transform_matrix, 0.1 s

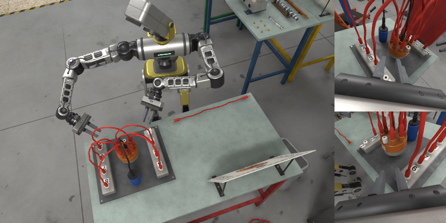R 457 -415 134, 36 73 -58, 91 -40 6, 24. L 454 -136 193, 71 -44 -55, -55 -83 -6, 24. Base. Camera 1141 -18 1275, -56 0 -83, 9 99 -7
right matrix: 0.190 0.915 0.356 0.457 0.552 -0.399 0.732 -0.415 0.812 0.058 -0.581 0.134; gripper: 0.024
left matrix: 0.428 -0.554 0.714 0.454 -0.343 -0.831 -0.439 -0.136 0.836 -0.057 -0.546 0.193; gripper: 0.024
base: 0.000 0.000 0.000

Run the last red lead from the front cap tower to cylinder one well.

right matrix: 0.165 0.935 0.314 0.441 0.664 -0.340 0.666 -0.374 0.729 0.099 -0.677 0.132
left matrix: 0.471 -0.595 0.652 0.441 -0.437 -0.799 -0.414 -0.083 0.767 -0.090 -0.636 0.182
